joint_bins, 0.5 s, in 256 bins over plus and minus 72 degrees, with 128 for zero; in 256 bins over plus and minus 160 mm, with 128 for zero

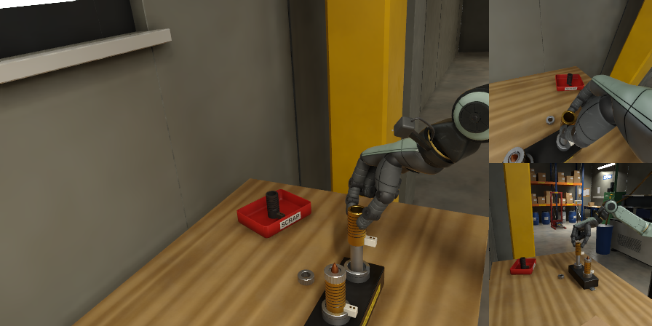R joints 30 -6 126 5 -76 35, 523 -182 177, 38 27 -88, 58 -82 0, 12, tips 20 34 148, 21 78 150, 8 54 76, -13 51 67. Torso joints 787. Base. Camera 403 431 553, 44 -81 -39, -90 -43 -11

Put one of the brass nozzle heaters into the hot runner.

128 127 124 128 133 128 0 128 128 128 128 128 128 128 128 128 128 128 128 128 128 128 128
